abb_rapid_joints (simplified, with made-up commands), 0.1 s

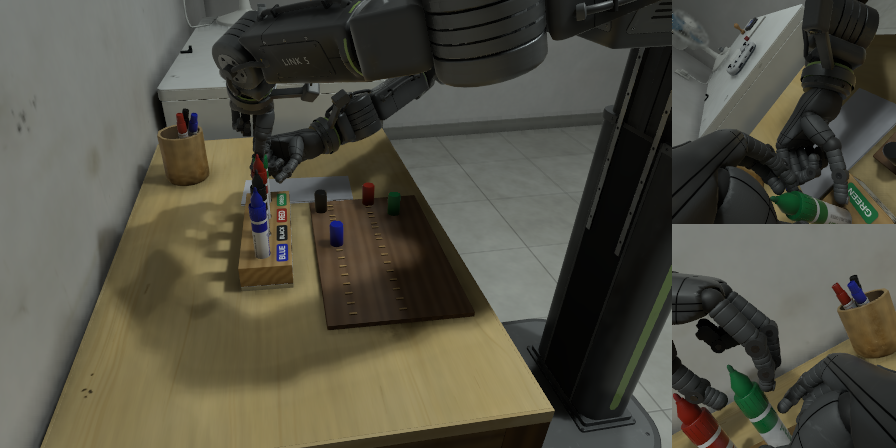R joints 16 28 -49 94 -33 -25 145, 555 -47 832, 47 81 -35, 87 -50 1, 19, tips 13 17 104, 13 61 105, 5 36 62, -8 34 53, -18 33 49. L joints 75 17 -93 68 106 -48 -57, 563 -36 877, 12 -1 -99, 8 100 -1, 31, tips 12 -17 104, 20 -61 106, 5 -61 106, -8 -34 54, -18 -33 49. Torso joints 738. Base. Camera 555 682 1195, -13 -83 -54, -99 16 -1
T_ROB_R: MoveAbsJ [16.2,28.1,-48.5,94.3,-32.8,-24.7,144.7], v10, fine, tool0;
T_ROB_R: g_MoveTo 18.7;
T_ROB_R: Set_thumb [12.7,17.3,104.4];
T_ROB_R: Set_index [12.9,61.1,105.4];
T_ROB_R: Set_middle [5.2,36.2,61.9];
T_ROB_R: Set_ring [-8.3,33.6,52.9];
T_ROB_R: Set_little [-17.6,32.7,49.2];
T_ROB_L: MoveAbsJ [75.2,16.5,-92.6,67.6,105.6,-48.3,-57.0], v10, fine, tool0;
T_ROB_L: g_MoveTo 31.1;
T_ROB_L: Set_thumb [12.5,-17.4,104.3];
T_ROB_L: Set_index [19.9,-61.0,105.7];
T_ROB_L: Set_middle [4.9,-61.3,105.5];
T_ROB_L: Set_ring [-8.0,-33.6,54.1];
T_ROB_L: Set_little [-18.2,-32.7,48.7];
Set_torso [737.6];
Set_base [0.0,0.0,0.0];

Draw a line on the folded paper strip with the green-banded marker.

T_ROB_R: MoveAbsJ [17.0,40.0,-53.2,104.9,-28.2,-28.4,137.5], v500, fine, tool0;
T_ROB_R: g_MoveTo 18.3;
T_ROB_R: Set_thumb [12.7,16.8,104.3];
T_ROB_R: Set_index [13.1,60.9,104.9];
T_ROB_R: Set_middle [5.2,36.2,62.4];
T_ROB_R: Set_ring [-8.3,33.6,54.2];
T_ROB_R: Set_little [-17.5,33.3,49.0];
T_ROB_L: MoveAbsJ [77.6,21.7,-93.6,78.6,99.6,-42.1,-49.7], v500, fine, tool0;
T_ROB_L: g_MoveTo 31.3;
T_ROB_L: Set_thumb [12.1,-17.6,104.3];
T_ROB_L: Set_index [19.8,-60.9,105.7];
T_ROB_L: Set_middle [4.9,-61.3,105.6];
T_ROB_L: Set_ring [-8.1,-33.7,55.0];
T_ROB_L: Set_little [-18.1,-32.6,49.5];
